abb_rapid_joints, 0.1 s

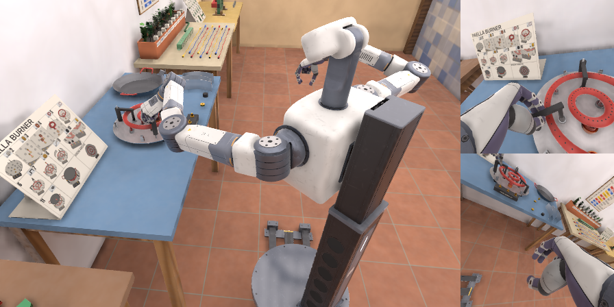R joints 97 99 -78 121 97 -69 3, 420 -410 219, 0 0 -100, 94 34 0, 34, tips 15 22 124, 24 71 125, 6 71 125, -10 40 66, -22 40 60. L joints 81 18 -74 55 34 -93 115, 769 224 120, 32 -8 -94, -24 -97 0, 6, tips 16 -35 125, 25 -56 126, 5 -56 125, -10 -43 56, -22 -42 51. Torso joints 621. Base. Camera -308 699 819, 59 -51 -63, -66 -75 -1
T_ROB_R: MoveAbsJ [96.6,98.7,-78.2,121.0,96.7,-69.1,3.3], vmax, fine, tool0;
T_ROB_R: g_MoveTo 34.5;
T_ROB_R: Set_thumb [15.0,21.8,124.0];
T_ROB_R: Set_index [23.8,71.2,125.3];
T_ROB_R: Set_middle [6.1,71.3,125.4];
T_ROB_R: Set_ring [-9.7,40.4,65.6];
T_ROB_R: Set_little [-21.6,39.5,59.7];
T_ROB_L: MoveAbsJ [80.7,18.0,-73.9,55.3,34.3,-92.7,114.7], vmax, fine, tool0;
T_ROB_L: g_MoveTo 6.4;
T_ROB_L: Set_thumb [15.5,-34.7,124.7];
T_ROB_L: Set_index [24.6,-55.8,125.9];
T_ROB_L: Set_middle [4.7,-56.3,124.6];
T_ROB_L: Set_ring [-10.0,-42.5,55.8];
T_ROB_L: Set_little [-21.9,-41.7,50.9];
Set_torso [621.1];
Set_base [0.0,0.0,0.0];

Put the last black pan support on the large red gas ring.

T_ROB_R: MoveAbsJ [96.6,98.8,-78.2,121.0,96.8,-69.1,3.3], vmax, fine, tool0;
T_ROB_R: g_MoveTo 34.4;
T_ROB_R: Set_thumb [14.9,22.0,124.5];
T_ROB_R: Set_index [23.6,71.8,125.5];
T_ROB_R: Set_middle [6.1,72.1,125.4];
T_ROB_R: Set_little [-21.6,39.6,59.5];
T_ROB_L: MoveAbsJ [80.3,17.9,-73.9,55.2,34.0,-92.4,115.0], vmax, fine, tool0;
T_ROB_L: g_MoveTo 0.0;
T_ROB_L: Set_thumb [18.5,-59.7,114.7];
T_ROB_L: Set_index [21.3,-42.7,120.5];
T_ROB_L: Set_middle [5.7,-45.3,119.6];
T_ROB_L: Set_ring [-10.1,-42.8,55.5];
T_ROB_L: Set_little [-21.2,-40.9,51.7];
Set_base [0.2,-0.1,0.0];
